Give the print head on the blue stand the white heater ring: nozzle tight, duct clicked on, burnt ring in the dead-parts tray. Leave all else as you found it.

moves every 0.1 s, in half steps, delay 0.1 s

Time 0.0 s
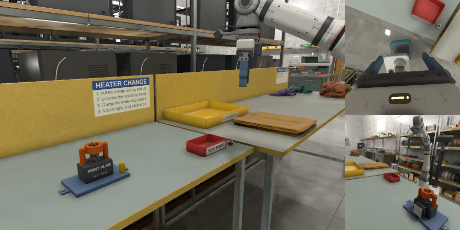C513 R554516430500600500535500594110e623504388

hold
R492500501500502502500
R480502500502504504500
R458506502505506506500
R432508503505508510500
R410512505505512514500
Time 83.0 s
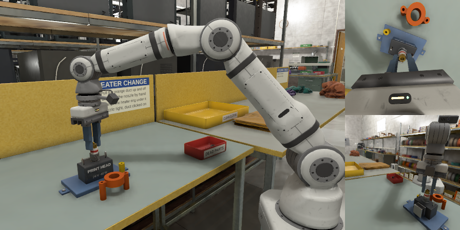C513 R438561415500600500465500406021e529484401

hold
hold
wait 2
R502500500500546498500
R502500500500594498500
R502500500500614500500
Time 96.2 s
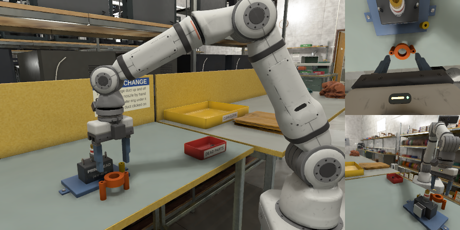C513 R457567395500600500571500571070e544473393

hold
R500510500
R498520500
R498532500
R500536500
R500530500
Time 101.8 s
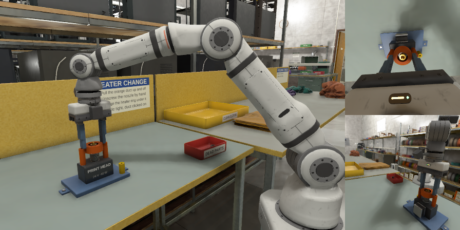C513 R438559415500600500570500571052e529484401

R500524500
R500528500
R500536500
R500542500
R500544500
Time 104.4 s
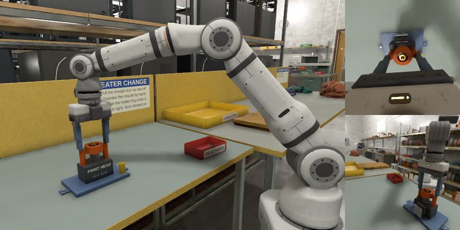C513 R438559415500600500570500571074e529484401

R500458500
R500444500
R500436500
R502436500
R502450500
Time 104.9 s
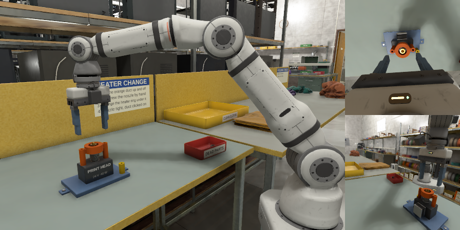C513 R438548415500600500570500571074e530483401

R500470500
R500486500
hold
hold
hold
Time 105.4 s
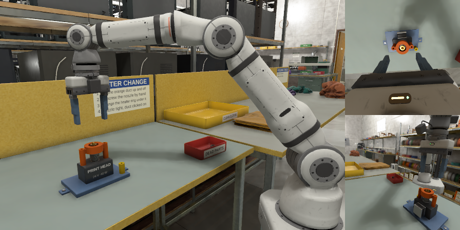C513 R438540415500600500570500571074e530483401

hold
hold
hold
hold
hold
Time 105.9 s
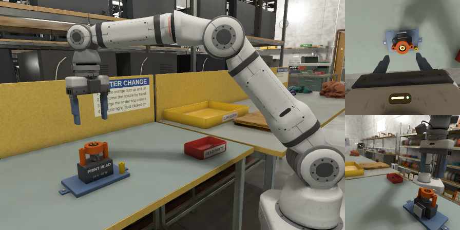C513 R438540415500600500570500571074e530483401

hold
hold
hold
hold
hold
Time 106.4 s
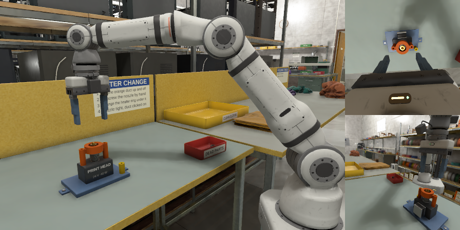C513 R438540415500600500570500571074e530483401

done
